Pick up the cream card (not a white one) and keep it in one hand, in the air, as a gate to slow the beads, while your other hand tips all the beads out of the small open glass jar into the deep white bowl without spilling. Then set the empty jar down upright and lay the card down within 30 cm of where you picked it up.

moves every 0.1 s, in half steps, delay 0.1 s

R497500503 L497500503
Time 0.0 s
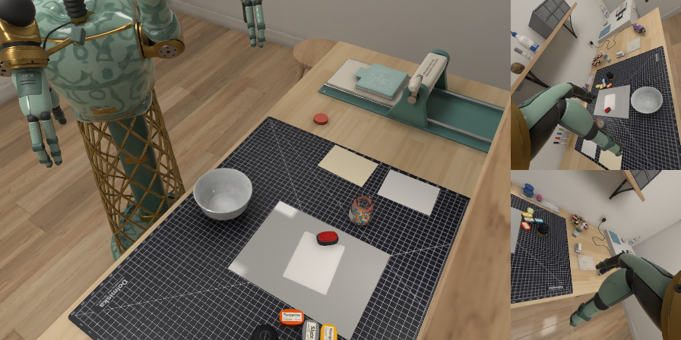C547 R418611371500600500519500402081t513490603i518589604m503590605e371574430 L498600439499600500481500598081t513510603i518411604m503411605e446570450

R497504503 L497504501
R497514503e504518495 L497514501e503516497
R497528503e504534495 L497526501e503530499
R497540503e504544495 L497538503e503540499
R497550501e502544496 L497548503e502544494
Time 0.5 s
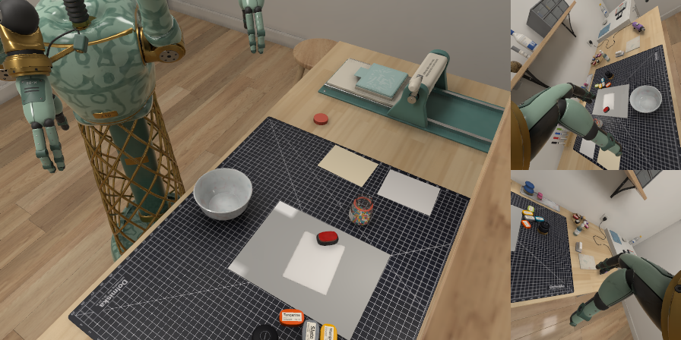C547 R418615371500600500519500402081t513490603i518589604m503590605e371577430 L498605439499600500481500598081t513510603i518411604m503411605e446573450

R497552503e502544496 L497552501e500544494
R497546503e503544497 L497546501e502542496
R497540503e503544497 L497540503e503542497
R497538503e504544495 L497538503e503542497
R497538503e504544495 L497538503e503542497
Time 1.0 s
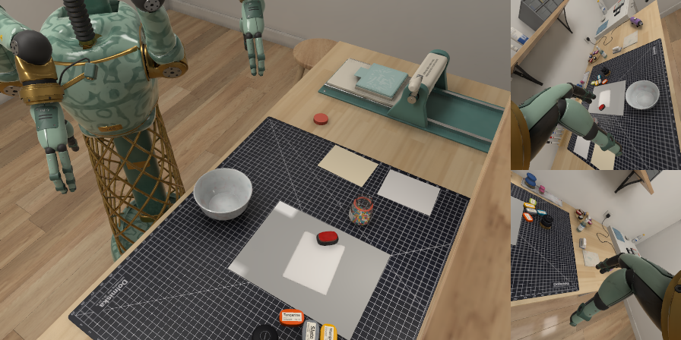C547 R418628371500600500519500402081t513490603i518589604m503590605e371588431 L498618439499600500481500598081t513510603i518411604m503411605e446584450

R497540503e504544495 L497538501e503542499
R497542501e504544495 L497540501e503542499
R497540501e502544494 L497540501e503542497
R497538503e502544496 L497538503e503542497
R497538503e503544497 L497536503e503542499
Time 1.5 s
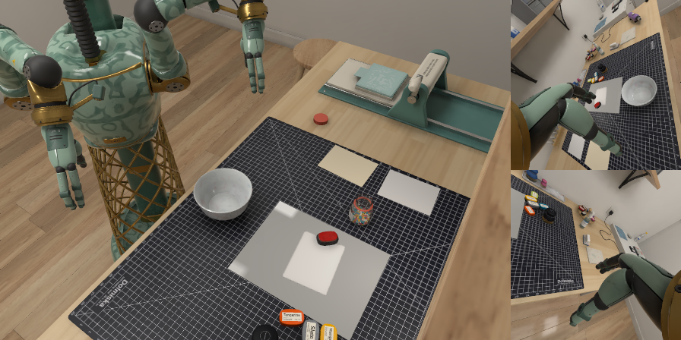C547 R418639371500600500519500402081t513490603i518589604m503590605e371599430 L498629439499600500481500598081t513510603i518411604m503411605e446596450

R497532503e504544495 L497532501e504540502
R497520503e504536495 L499520502e504532502
R497508501
hold
hold
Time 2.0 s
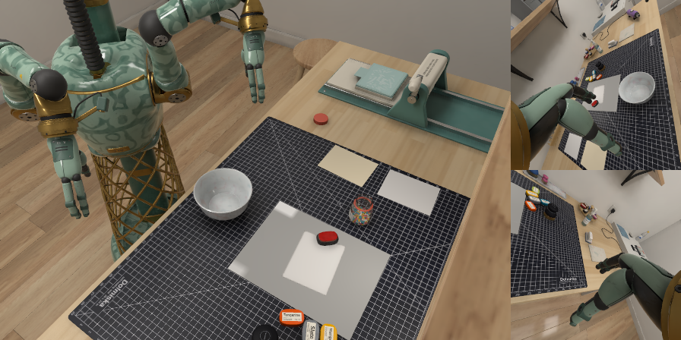C547 R418645371500600500519500402081t513490603i518589604m503590605e371608430 L498634439499600500481500598081t513510603i518411604m503411605e446604451

hold
R497502503
Rm500498500
Ri498500500m500483498
Ri496500500m500460486
Ri495500500m501452466
Rm502464461
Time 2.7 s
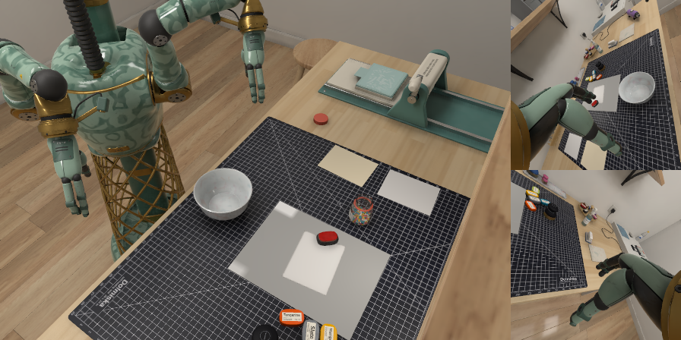C547 R418645371500600500519500402078t513490603i516589604m503572603e371608430 L498634439499600500481500598081t513510603i518411604m503411605e446604451

Rm502484470
hold
hold
Lt501498500i500496498m500496499
Lt500485501i502489494m500483495
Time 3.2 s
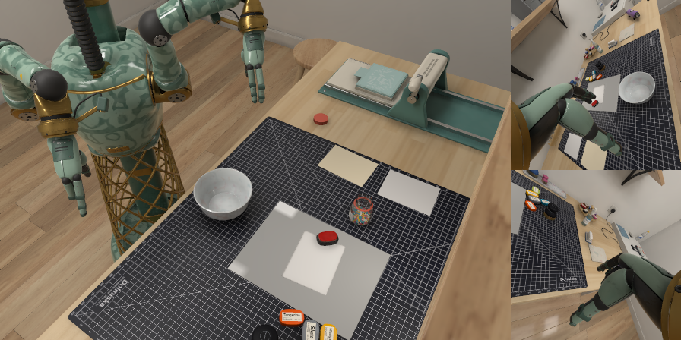C547 R418645371500600500519500402060t513490603i513587604m505536563e371608430 L498634439499600500481500598081t513510603i518411604m503410605e446604451

Lt499477502i502491496m500479492
Lt499463501i502491496m500481492
Lt501464496i502492495m500486493
Lt504461489i501492495m500491496
Lt507463481i501492494m500493496
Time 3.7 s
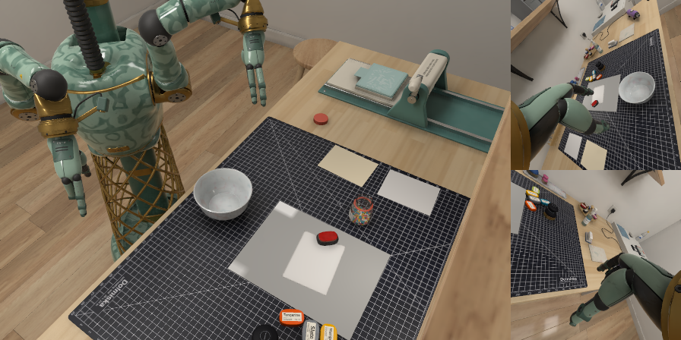C547 R418645371500600500519500402060t513490603i513587604m505536563e371608430 L498634439499600500481500598066t513471604i520401599m503386596e446604451

Lt507468476i501492495m500494497
Lt506475476i501492494m500494496
Lt504485483i501492494
Li501493494
Lt502498497i501493494
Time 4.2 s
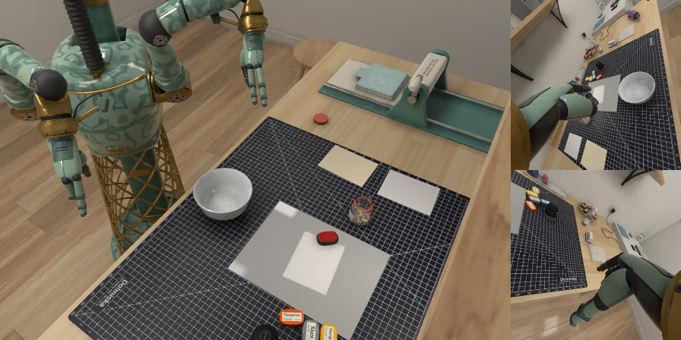C547 R418645371500600500519500402060t513490603i513587604m505536563e371608430 L498634439499600500481500598035t523432577i521393594m503377591e446604451

Lt504500499i501493493
Li501493493
L495500502t505500499i501493493
L494500504t505500499i501493493
Lt505500499i500494493
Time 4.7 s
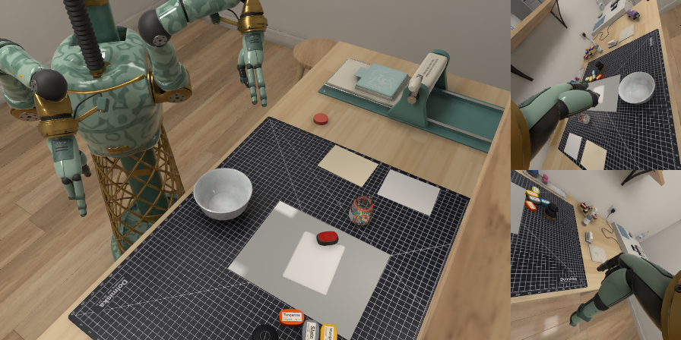C547 R418645371500600500519500402060t513490603i513587604m505536563e371608430 L497634439499600500481500598037t528430573i522384587m503377591e446604450

Lt505500499
Lt504500498
Lt504499498i500497496
R496500500497498497500t500508501i500492501 L506508500t504499498
R491502496495492491500t500511501i500488501 L520524500503496499500t504499498i501497496
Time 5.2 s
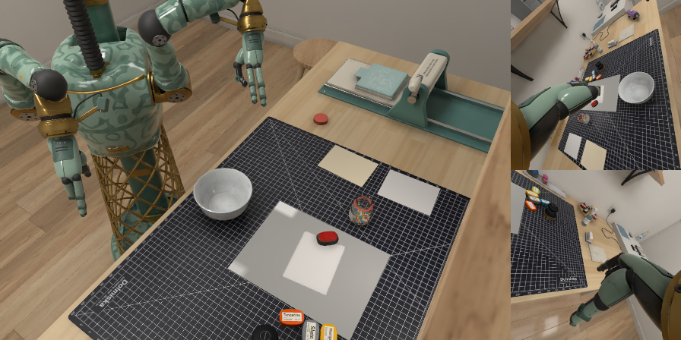C547 R418645371500600500519500402060t513490603i513587604m505536563e371608430 L498634439499600500481500598039t535430571i522381583m503377591e446604451

R484504491490486483500t500514501i500488500 L536542498504492500500t504499497
R479506487487478475500t500512500 L554562497504490500500t504499497
R478508486483472469500t500512500i500493499 L570578499506488500500t504499497
R479512487481470464500t500513500i500488500 L582588502506486500500
R483516493479468463500t500512500i500487500 L589592505507484499500t501500499
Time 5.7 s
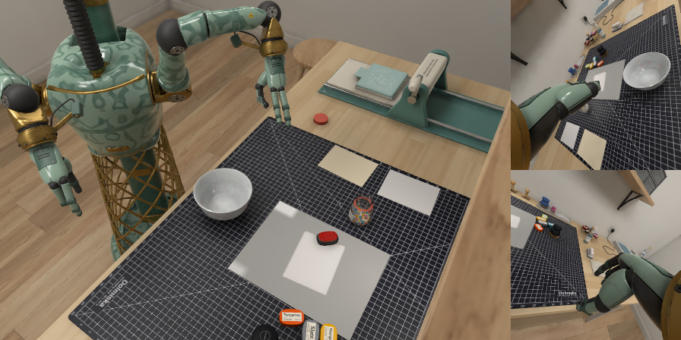C547 R415647367522597490536482408033t513508605i513571605m505536563e358605431 L512650438498600505472495596037t541428567i523380583m503377591e456607447

R488520502479466463500t500510500i500489500 L593594511507484499500
R494524508480466461500t500503499i500496499m500500499 L593594515506486500500
R498526514480466461500t501516496i502484496m500500498 L593592522506486500500
R503530523480466461500t500502500i500498500m499500500 L591586525504486502500
R509536530480466461500t501512497i502488497m500500499 L587578530504486502500
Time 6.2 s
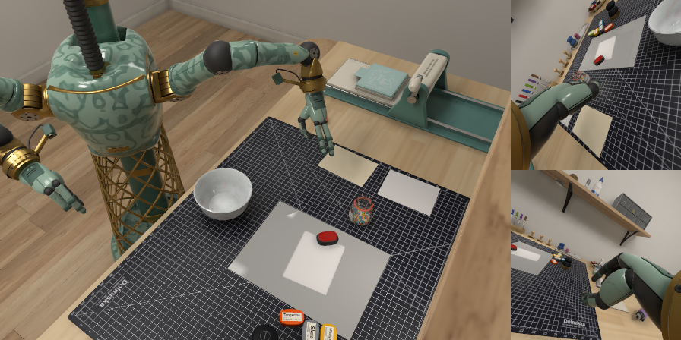C547 R415652368559580485550450429009t513523603i514553604m506536562e338611424 L537676442494599511460488591037t541428566i523380583m503377591e480620446

R516540539480466461500t499495502i499506502m500500501 L574570531504488502500
R523544549480468461500e492572447 L552560526500492500500
R531550561480466461500t499494502 L530550517498496499500
R539556573480466461500 L512538507
R546560582480466461500 L501528503
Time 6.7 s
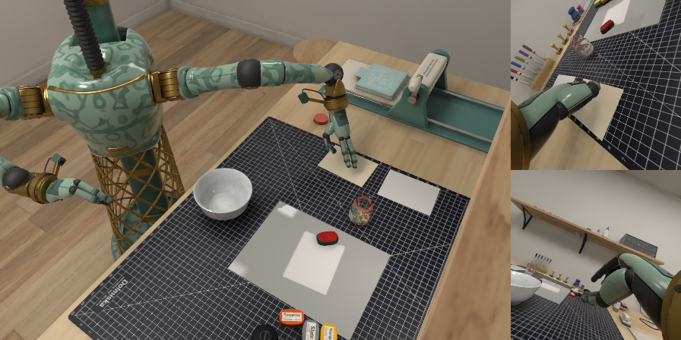C547 R423664381586551495544421458013t513521605i513557605m505536562e331630410 L552693448490599512454485587037t541428566i523380583m503377591e496636455

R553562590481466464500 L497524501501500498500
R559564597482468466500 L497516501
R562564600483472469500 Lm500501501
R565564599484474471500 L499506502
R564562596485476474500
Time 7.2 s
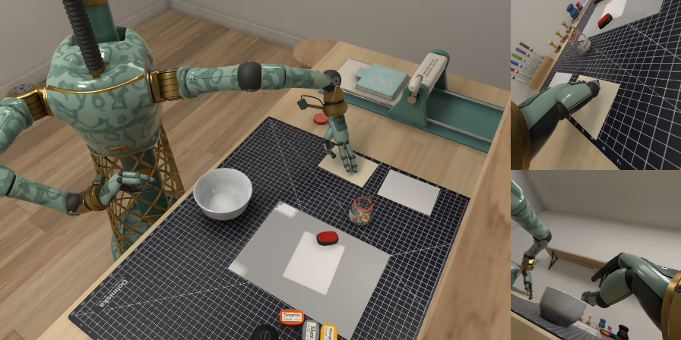C547 R438680407597521514523404483014t512521605i513558605m505536562e350655399 L552697448492599511453486587038t541428566i523380582m503375589e497639455

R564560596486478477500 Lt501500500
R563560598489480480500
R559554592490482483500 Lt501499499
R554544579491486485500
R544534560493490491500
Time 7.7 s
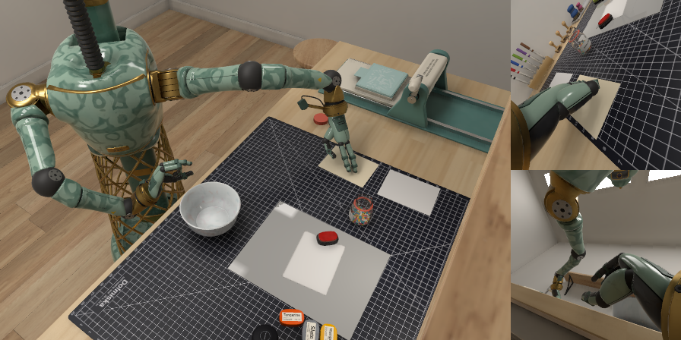C547 R456695433595502531503400497014t512521605i513558605m505536562e375679408 L553697448492599511453487587038t542428566i523380582m504375589e497639455

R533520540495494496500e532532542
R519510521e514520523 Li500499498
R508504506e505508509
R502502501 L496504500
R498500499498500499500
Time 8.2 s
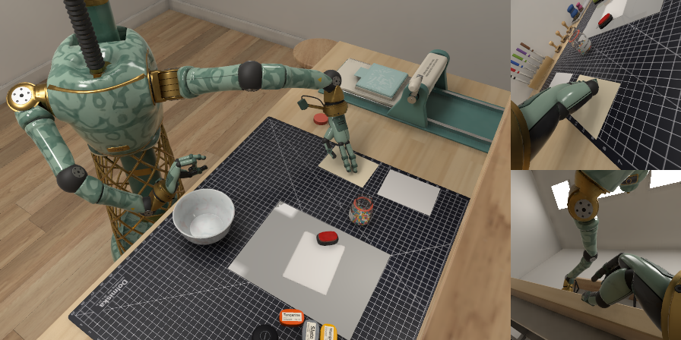C547 R462699440594500535500400500014t512521605i513558605m505536562e383687417 L553697448492599511453487587037t542427565i523381583m504375589e497639455

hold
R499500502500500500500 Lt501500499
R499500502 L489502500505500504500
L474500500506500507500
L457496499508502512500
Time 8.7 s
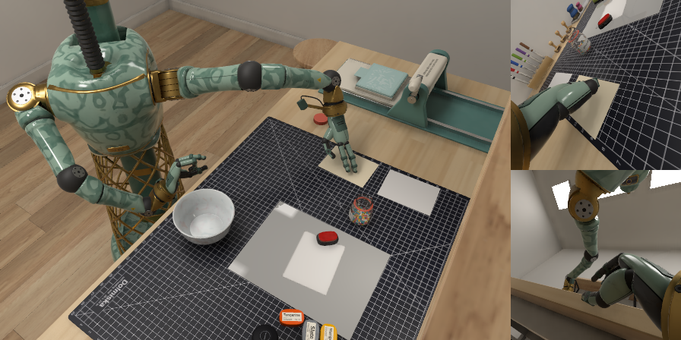C547 R462699441594500535500400500014t512521605i513558605m505536562e383687417 L552697448491599511453486587037t543427565i523381583m501374588e496638455

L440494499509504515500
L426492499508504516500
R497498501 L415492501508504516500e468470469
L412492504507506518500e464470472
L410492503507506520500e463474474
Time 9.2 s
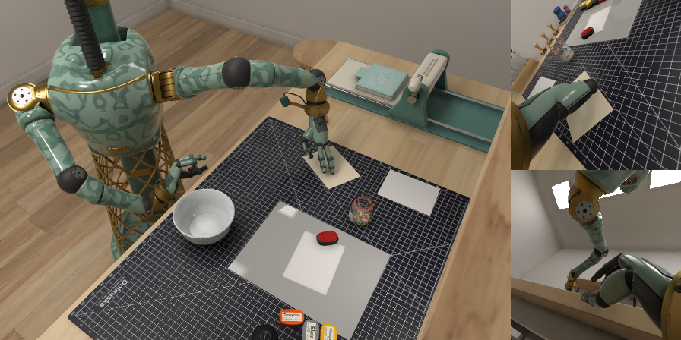C547 R462699440594500535500400500014t512521605i513558605m505536562e383686417 L534695448481597516457477587038t543427564i522381583m501372586e488630447

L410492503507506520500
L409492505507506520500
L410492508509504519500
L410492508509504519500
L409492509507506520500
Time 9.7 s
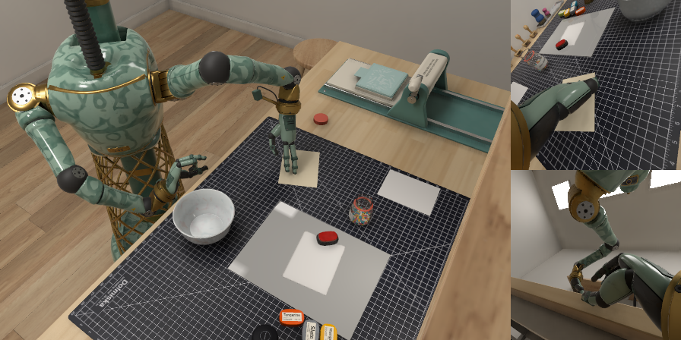C547 R462699440594500535500400500014t512521605i513558605m505536562e383686417 L511692449468592522464467587038t543427564i523381583m502373587e477622440

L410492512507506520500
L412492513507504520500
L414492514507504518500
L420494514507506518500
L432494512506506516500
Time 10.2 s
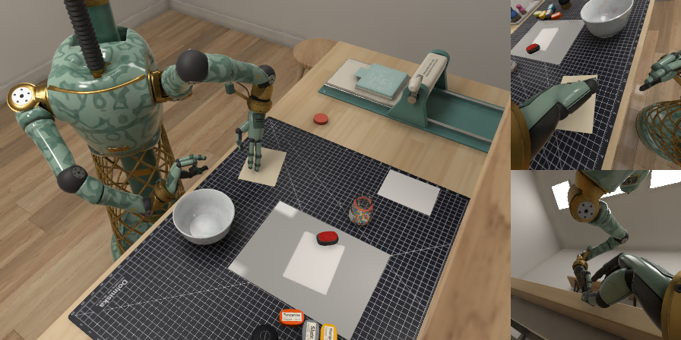C547 R462699440594500535500400500014t512521605i513558605m505536562e383686417 L488690452455585527473458587038t543427564i523380583m503374588e465619436

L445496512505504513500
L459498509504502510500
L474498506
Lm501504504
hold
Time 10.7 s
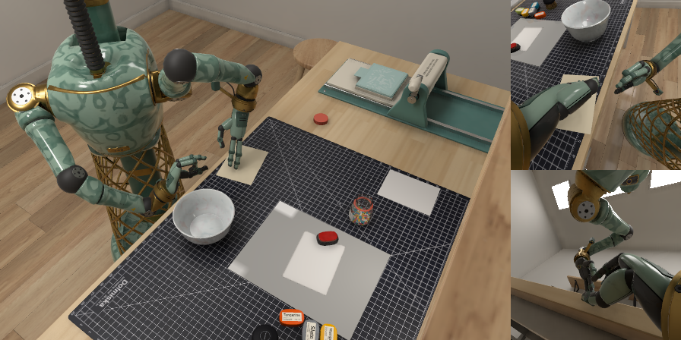C547 R463699440594500535500400500014t512521605i513558605m505536562e383686417 L477689454450581530478454586038t543427564i523380583m503374589e459617434

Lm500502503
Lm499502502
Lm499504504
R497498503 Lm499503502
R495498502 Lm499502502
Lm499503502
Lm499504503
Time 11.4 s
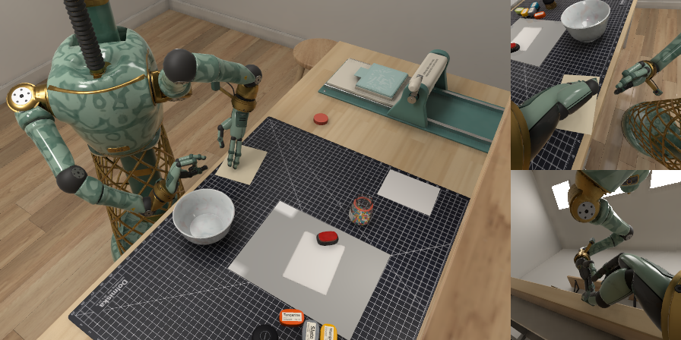C547 R462698440594500535500400500014t512521605i513558605m505536562e383686417 L477689453450581530479454586037t543427564i523380582m504375590e459617434

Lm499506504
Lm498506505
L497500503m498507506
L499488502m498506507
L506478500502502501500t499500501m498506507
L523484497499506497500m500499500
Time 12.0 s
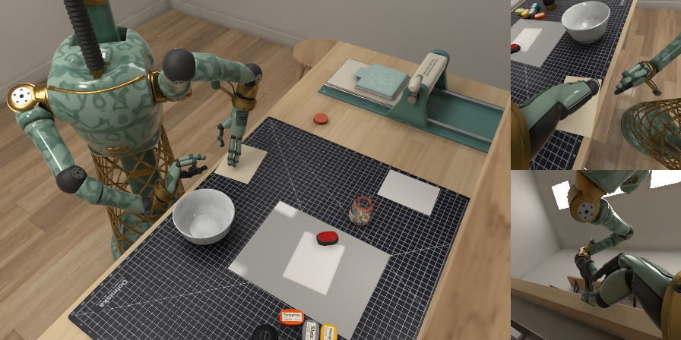C547 R462698440594500535500400500014t512521605i513558605m505536562e383686417 L477687453449581531479454586034t543427564i523380582m502381595e459617434

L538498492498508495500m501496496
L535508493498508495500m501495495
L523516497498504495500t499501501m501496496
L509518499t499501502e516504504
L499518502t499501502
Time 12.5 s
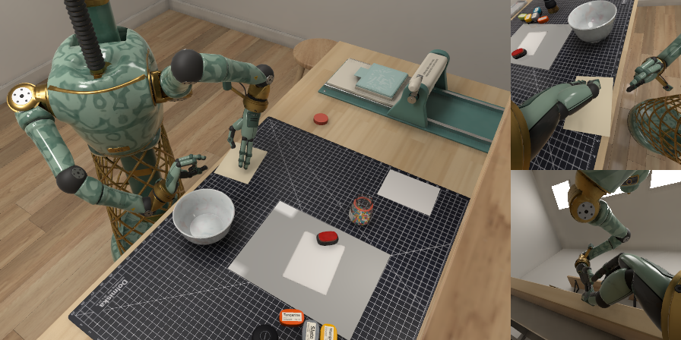C547 R462698440594500535500400500014t512521605i513558605m505536562e383686417 L485688452454583532482456588037t542428566i523379582m503377592e463618435

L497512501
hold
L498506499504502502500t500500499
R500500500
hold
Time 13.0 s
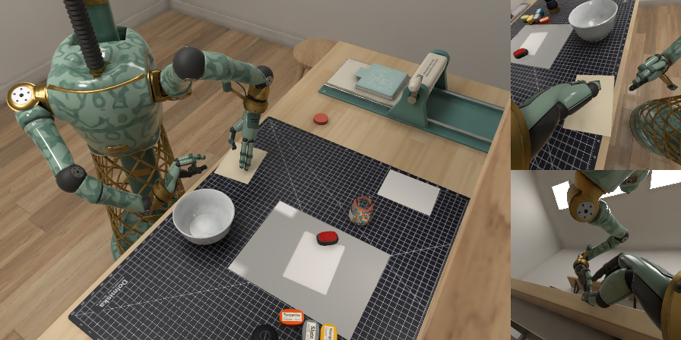C547 R462698441594500535500400500014t512521605i513558605m505536562e383686417 L486689452455584530481458589038t541429567i523379582m505377591e464618436

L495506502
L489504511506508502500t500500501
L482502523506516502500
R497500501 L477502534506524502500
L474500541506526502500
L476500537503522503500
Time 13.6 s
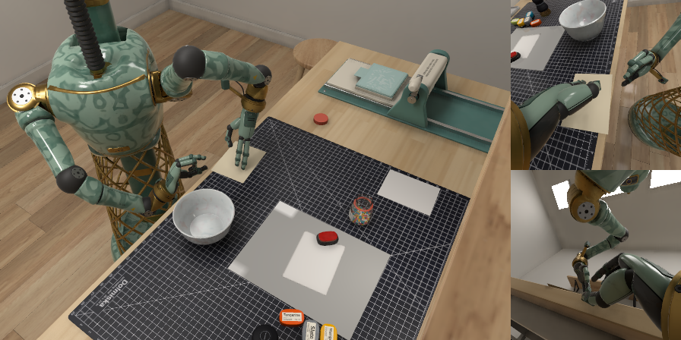C547 R462698440594500535500400500014t512521605i513558605m505536562e383686417 L483690456458584535490458590040t541429567i523379582m504372587e464617437

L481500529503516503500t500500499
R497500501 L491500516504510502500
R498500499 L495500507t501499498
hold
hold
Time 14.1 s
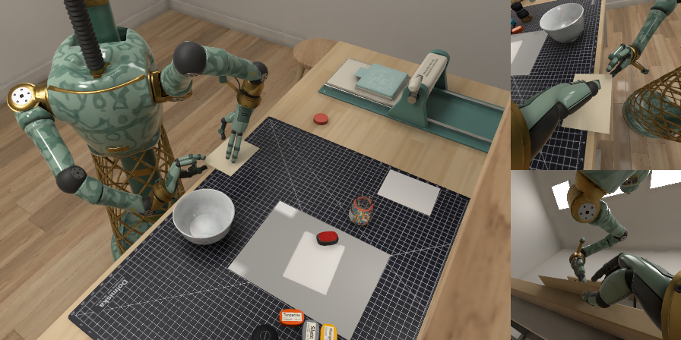C547 R462698440594500535500400500014t512521605i513558605m505536562e383686417 L480689461462583540502457590039t541428566i523379582m504373588e464616438

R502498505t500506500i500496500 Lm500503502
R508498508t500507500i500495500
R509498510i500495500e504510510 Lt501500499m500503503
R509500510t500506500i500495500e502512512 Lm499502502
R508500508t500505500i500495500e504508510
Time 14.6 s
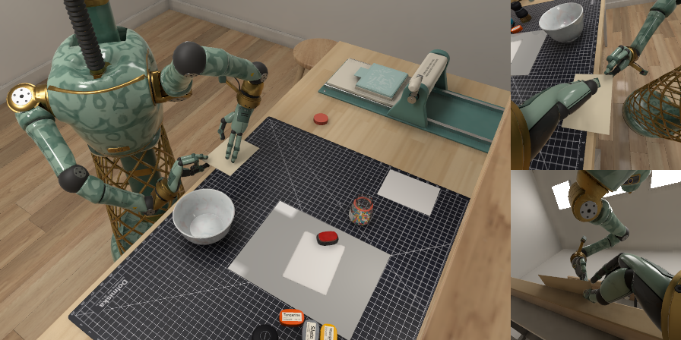C547 R464698442594500535500400500006t513527605i513553605m505536562e384687418 L480689461462583541502457590038t542428565i523379582m504374588e464616438

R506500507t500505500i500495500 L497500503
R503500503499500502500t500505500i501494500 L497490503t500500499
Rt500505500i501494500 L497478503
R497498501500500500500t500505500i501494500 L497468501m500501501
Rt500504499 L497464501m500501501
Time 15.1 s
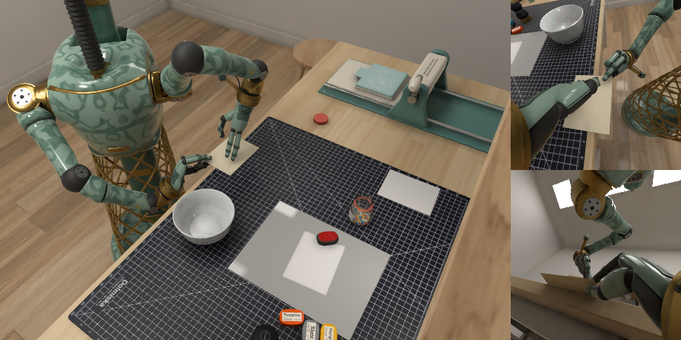C547 R466698443594501535501400500000t513533605i514546606m505536562e385688419 L480687462462583541502456590037t543427564i523379582m503376590e462615438

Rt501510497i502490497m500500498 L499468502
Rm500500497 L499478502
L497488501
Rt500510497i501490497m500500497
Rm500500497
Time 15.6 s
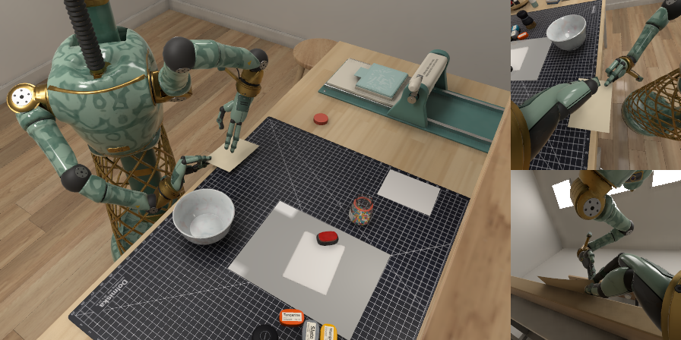C547 R466698443594500535501400500000t513534605i515544606m505536560e385688419 L480680462462583541502456590037t543427563i523379582m503377591e459613439

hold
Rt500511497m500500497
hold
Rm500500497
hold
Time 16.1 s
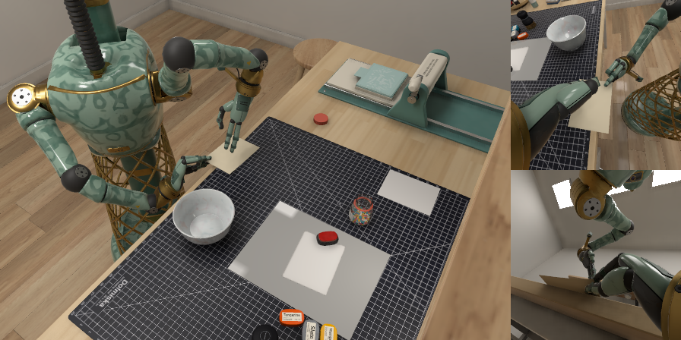C547 R466698443594500535501400500000t513535605i515544606m505537556e385688419 L480680461462583541502456590037t543427563i523379582m503377591e459613439

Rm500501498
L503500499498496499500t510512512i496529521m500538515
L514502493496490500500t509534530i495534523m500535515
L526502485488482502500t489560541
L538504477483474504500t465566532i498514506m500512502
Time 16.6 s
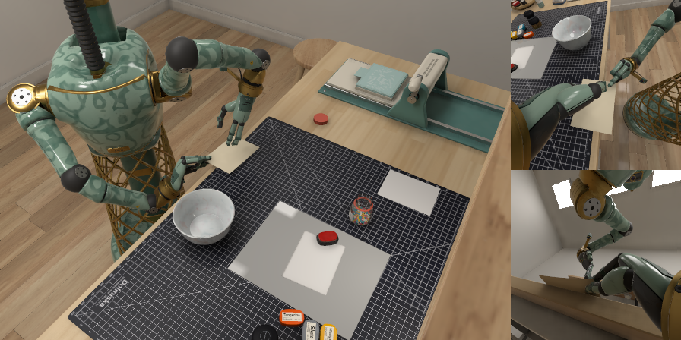C547 R466698443594500535500400500000t513536605i515545606m505537553e385688419 L482680460460584537497458591024t553444581i519407603m503407605e460613439

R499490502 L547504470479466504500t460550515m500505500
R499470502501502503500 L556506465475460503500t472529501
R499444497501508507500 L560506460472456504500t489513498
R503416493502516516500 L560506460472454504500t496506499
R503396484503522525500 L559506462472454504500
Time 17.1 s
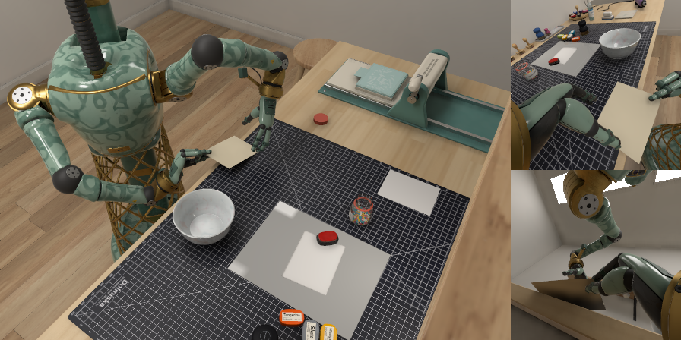C547 R467690442595505531505400499000t513536605i515545606m505538553e382684414 L497682449448586502466477591077t514505605i517416606m503415605e473615445

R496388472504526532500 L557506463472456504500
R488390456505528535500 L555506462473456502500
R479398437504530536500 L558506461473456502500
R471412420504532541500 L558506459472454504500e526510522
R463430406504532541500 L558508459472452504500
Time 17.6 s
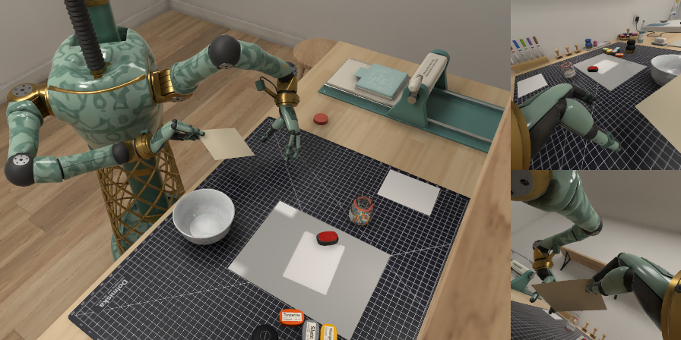C547 R465664431594532509533406492000t513536605i515545606m505538553e370661401 L512683438451580465436494576078t513506605i517416606m503415605e482619451

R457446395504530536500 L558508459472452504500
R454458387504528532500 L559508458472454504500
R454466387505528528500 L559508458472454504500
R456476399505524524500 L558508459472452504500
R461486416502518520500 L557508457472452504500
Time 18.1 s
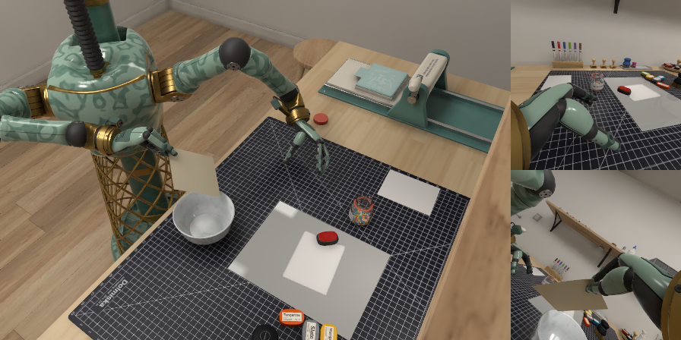C547 R452650399576563487559423475000t513536605i515545606m505538553e353630405 L531686424473562426408506538078t513506604i517416606m503415605e487622454

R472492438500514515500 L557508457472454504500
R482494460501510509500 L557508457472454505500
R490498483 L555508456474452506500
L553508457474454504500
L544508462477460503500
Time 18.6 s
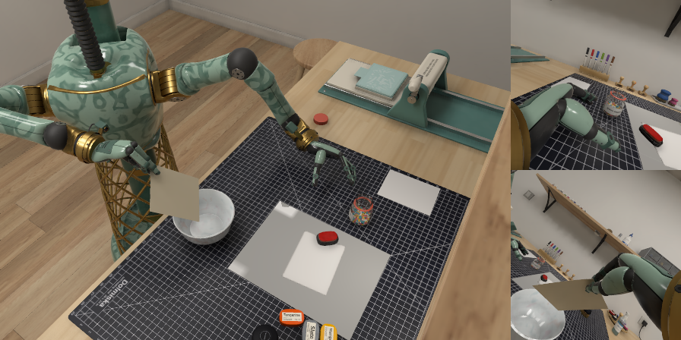C547 R447649387568571481564430469000t513536605i515545606m505538553e349622410 L548687411507540409400505495079t513506604i517416606m503415605e491628454

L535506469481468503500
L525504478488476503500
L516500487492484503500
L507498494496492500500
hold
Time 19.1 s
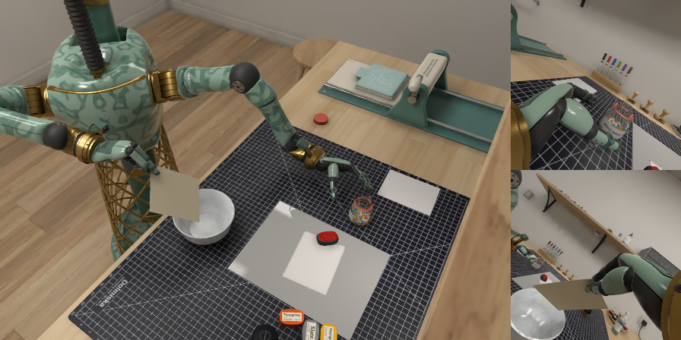C547 R447649387568571481564430468000t513536605i515545606m505538553e349622410 L557689405527528408404500472079t513506604i517416606m503415605e492635449

hold
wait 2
L503502488t500495500i500502500m500505500
L511506474i500502500
L516510463t500495500i500501499m500505500
L513512458t500496500i500498499m500505500
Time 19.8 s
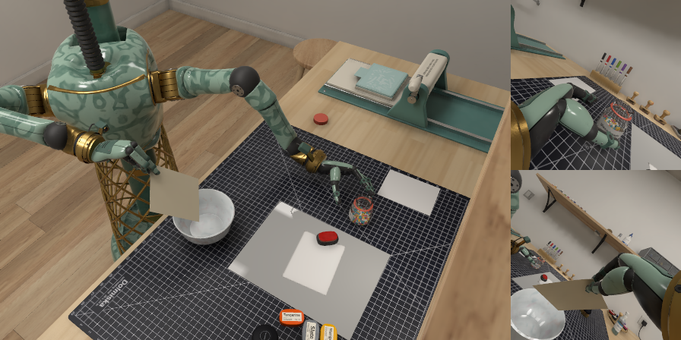C547 R447649387568571481564430469000t513536605i515545606m505538553e349622410 L559689401528528408404500471071t513503605i517419607m503418605e492637447

L509510463t500496500i500497498m500505500
L504508471t500496500i500496498m500505500
L499502487t500496500i501492498m500505500
Lt500496500m500505500
Lt500496500m500505500
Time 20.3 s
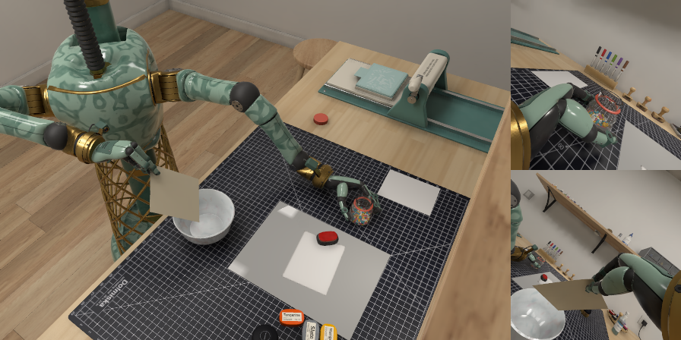C547 R447649387568571481564430468000t513536605i515545606m505538553e349622410 L562692392528528408404500471062t513497605i517420607m503425605e492644443

Lt500496500i500497499m500505500
Lt500496500m500505500
Lt500496500m500505500
Lt500501500m500505500
Lt499500500m500501500
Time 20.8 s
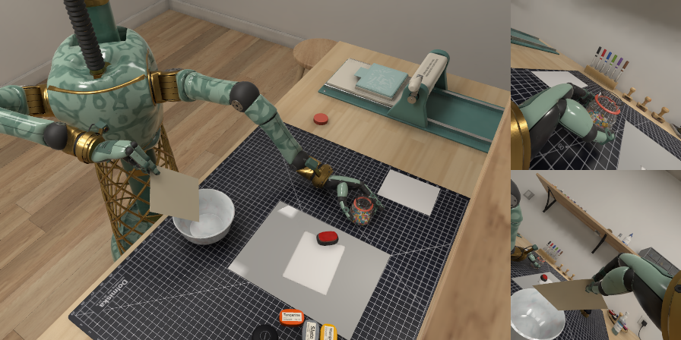C547 R447649387568571481564430469000t513536605i515545606m505538553e349622410 L562692392528528408404500471057t513493605i518414605m504432605e492644443

Lt500494499i500504501m500502499
Lt500485499i500508502m500503499
Lt501482498i500510502m500505499
Lt501485499m500506499
Lt500487498i500504500m500510498
Lt500487498m500511498
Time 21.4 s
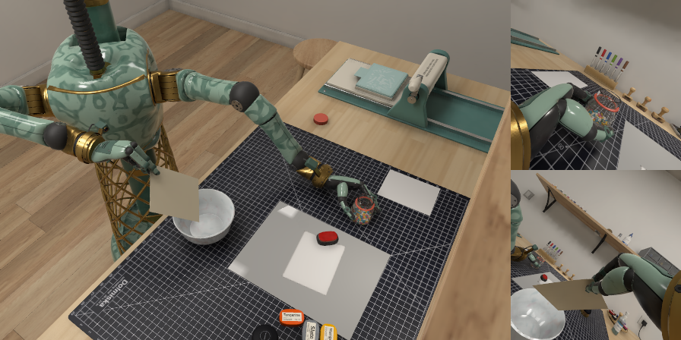C547 R447649387568571481564430469000t513536605i515545606m505538553e349622410 L562692392528528408404500471048t514488604i518425608m503430605e492644443

Lt500486498i500501500
Li500499499
hold
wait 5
R497512501501500498500 L496476505498504499500
R497524501502502496500 L492454508499508497500
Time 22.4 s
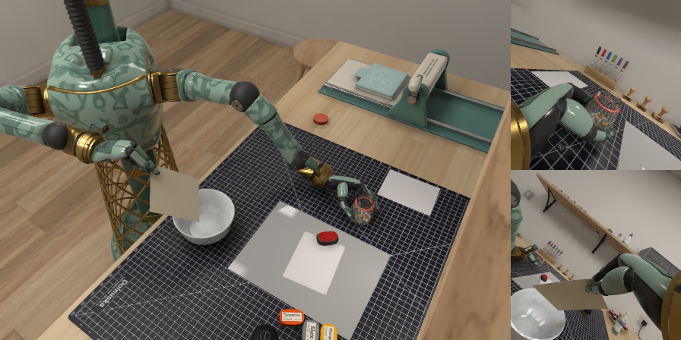C547 R447649387568570481564430469000t513536605i515545606m505538553e349622410 L562692393527528408404500472047t513489605i517426608m503432605e492644443

R497530501503504493500 L482440516499516491500e501462522
R497532501501504492500 L471434527498526484500e503460534
R497528501500502494500 L462438529497534477500
R497522503502502494500 L453444530496540474500
R497512501 L442448523495540472500
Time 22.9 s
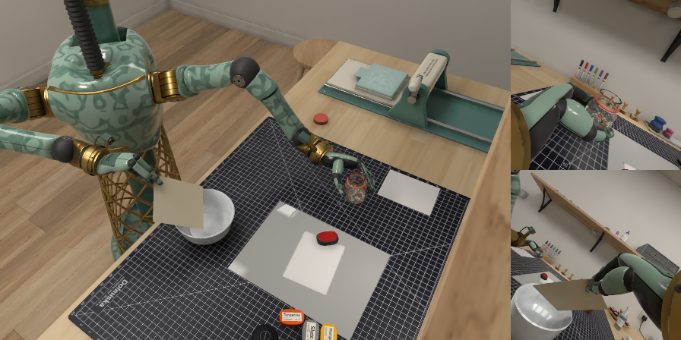C547 R447657386572567481559427466000t513536605i515545606m505538553e348630405 L555676398510524403401513493047t513489605i517426608m503432605e492633452

L432452517495536470500
R497500501 L423458509495534465500
L413464500494532463500
L404472492495530461500
L398478485496526459500
